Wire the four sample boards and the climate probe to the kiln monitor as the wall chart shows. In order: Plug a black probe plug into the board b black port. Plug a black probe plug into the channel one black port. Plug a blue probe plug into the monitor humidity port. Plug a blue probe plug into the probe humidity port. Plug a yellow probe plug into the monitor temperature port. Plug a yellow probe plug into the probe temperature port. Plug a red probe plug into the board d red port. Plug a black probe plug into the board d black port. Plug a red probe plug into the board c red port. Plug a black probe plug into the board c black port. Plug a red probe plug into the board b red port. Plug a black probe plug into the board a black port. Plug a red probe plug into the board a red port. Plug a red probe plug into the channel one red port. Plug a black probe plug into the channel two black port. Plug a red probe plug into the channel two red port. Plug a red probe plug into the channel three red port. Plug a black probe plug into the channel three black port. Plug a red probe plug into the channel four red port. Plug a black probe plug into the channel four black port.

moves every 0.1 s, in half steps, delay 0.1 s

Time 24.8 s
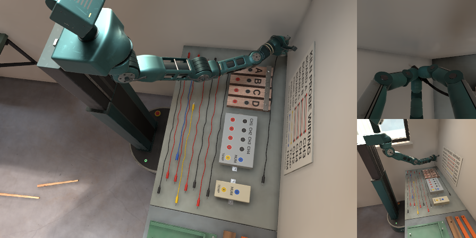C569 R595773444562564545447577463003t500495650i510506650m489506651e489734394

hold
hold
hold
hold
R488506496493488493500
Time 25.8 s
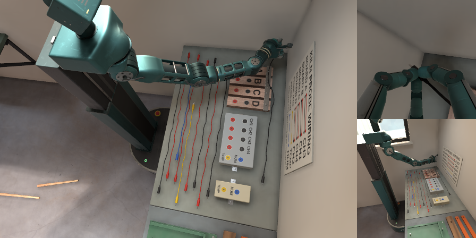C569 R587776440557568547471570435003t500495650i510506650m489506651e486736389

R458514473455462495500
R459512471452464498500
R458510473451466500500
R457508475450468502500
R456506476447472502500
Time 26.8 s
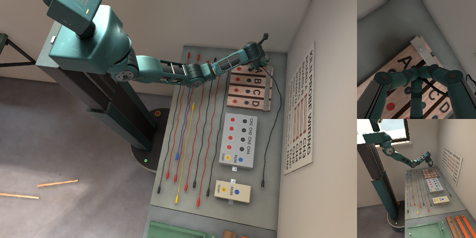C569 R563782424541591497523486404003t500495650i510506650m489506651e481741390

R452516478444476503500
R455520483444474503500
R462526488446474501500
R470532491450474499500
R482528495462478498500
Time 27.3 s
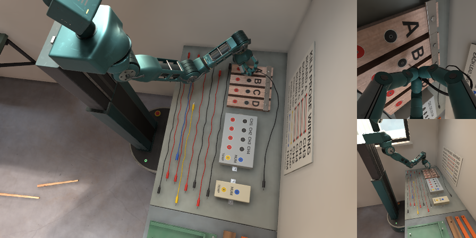C569 R551788417545581462542443430003t500495650i510506650m489506651e475744398

R491518499475484497500
R496510499488490499500
hold
R502498501500500500500
hold
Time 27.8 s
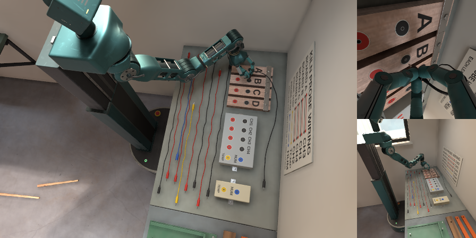C569 R550791416551573455548432444003t500495650i510506650m489506651e471746401

hold
R500508500499500494500
R498514499497500490500
R498516499
R500514500
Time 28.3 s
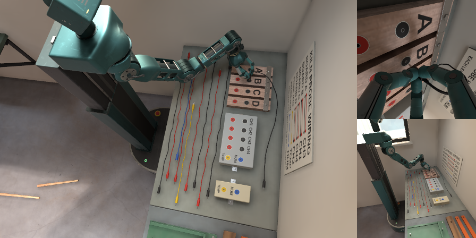C569 R550793416553571454545430445003t500495650i510506650m489506651e470747401

R500516500
R500516500
R500510500
hold
hold
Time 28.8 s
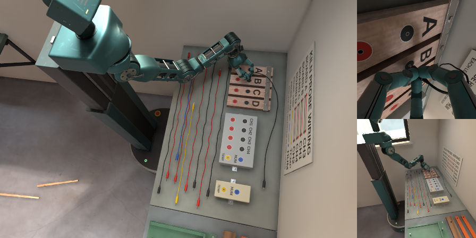C569 R550795416554570453545429445003t500495650i510506650m489506651e469747401

hold
R501514498
R501522498
R500524500
R498524499
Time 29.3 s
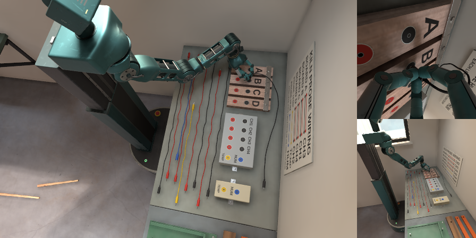C569 R550797416554570453544429445002t500495650i510506650m489506651e470747401

R498522499500500503500
Rt500505497
R500514500t500508495
Rt500510494
R500514500500500503500t500511493
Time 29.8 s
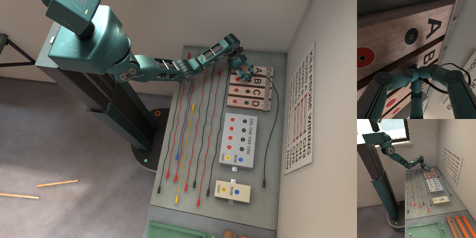C569 R550798416554570453544429445002t500496649i510506650m489506651e469747401

Rt500509494
Rt500507496i473484479m529483477
R500508500t500502499i490494494m511494494
R500504500t500499500i501500500m499500500
R500502500t500498500
Rt500498500i502501500m498501500
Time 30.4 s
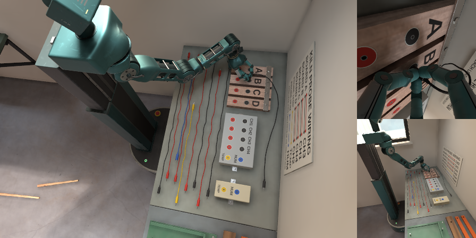C569 R550798416554570453545429445004t500496650i511506650m488507651e469747401

Rt500498500i502501500m498501500
R500498500t500492501i506503501m495503500
R496492502t500489502i508505502m494504501
R493484507t500490502i506503502
R485474514t500494501i502501501m499501501
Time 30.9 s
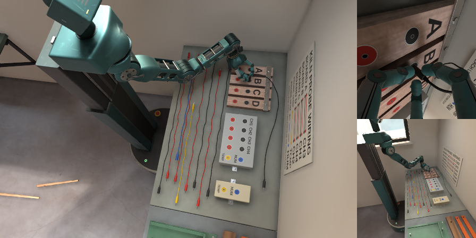C569 R549797416553570453545429445020t500486651i517510651m483510652e469748401

R479462519t500497501i499499501m501499501
R471452524
R470448525498498499500t500499501
R479460517495482494500t500499500
R490474503488464489500
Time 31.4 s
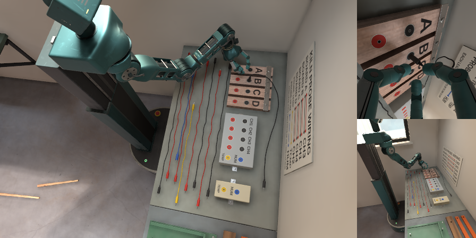C569 R543786422556570454545429447023t500481653i517510653m483510653e466748403

R501474491482452487500
R509462484477448484500
R515454471471448485500
R522450462465450488500
R529450447460452491500
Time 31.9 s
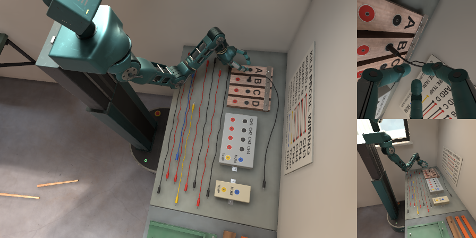C569 R545775418580554474552416486023t500480652i517510653m483510653e458755398

R533454435456454496500
R533464418453460504500
R534476406449464510500
R532490395449468518500
R529504386450470526500
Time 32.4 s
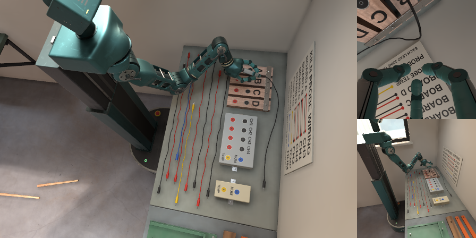C569 R554765398587548486549423542023t500480652i517510653m483510653e459756391

R524518378454474531500
R520526374454478534500
R513528373458478536500
R510530375461478539500
R505532374461478541500
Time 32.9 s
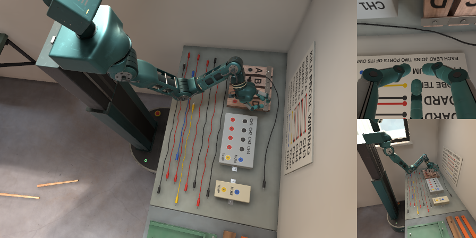C569 R560771363573566482552465578023t500480652i517510653m483510653e466754381

R505532374463478542500
R502530375465476544500
R501528376465474544500
R500526375466470545500
R498524377466468545500
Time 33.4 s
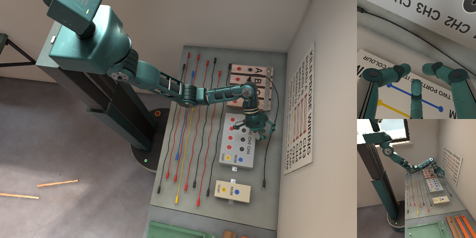C569 R560780329547583471536513593023t500480652i517510653m483510653e474749370

R496522380469468544500
R497520383470466543500
R494518383472464544500
R490516388473466542500
R491512411480472532500
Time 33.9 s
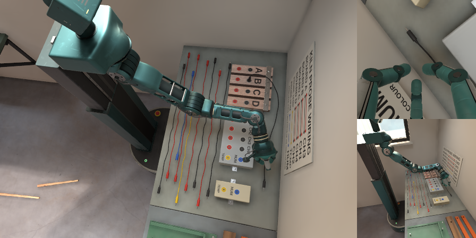C569 R557786295521588457493545589023t500480652i517510653m483510653e480741357

R494508439487478522500
R498504472493488510500
R499502494
hold
R502500501500500500500
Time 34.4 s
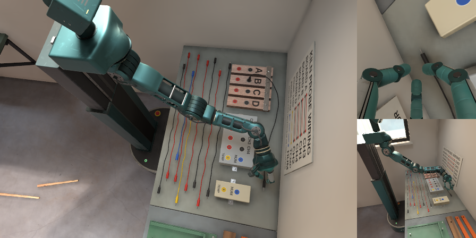C569 R556787284515587452476550583023t500480652i517510653m483510653e482737350

R502500501
hold
R500502500
R500510500e500512500
R500526500e499528502
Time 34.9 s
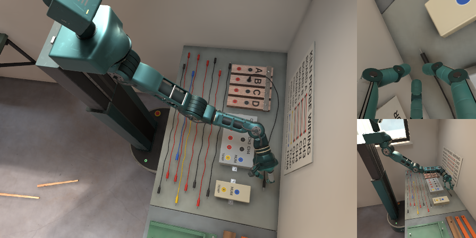C569 R556787284515587452475550583023t500480652i517510653m483510653e482737350

R500540500e499542502
R502542501e499542502
R500534500e499536502
R500518500e500520500
Re500506500
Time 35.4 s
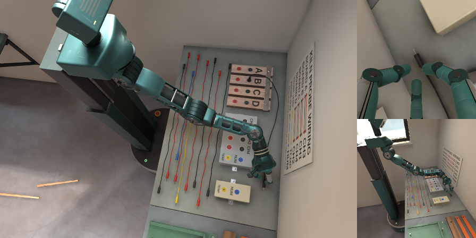C569 R556797284515587452475550583023t500480652i517510653m483510653e482746350

hold
hold
hold
R500510493486494495500
R502520487474488492500
R501532484470486491500
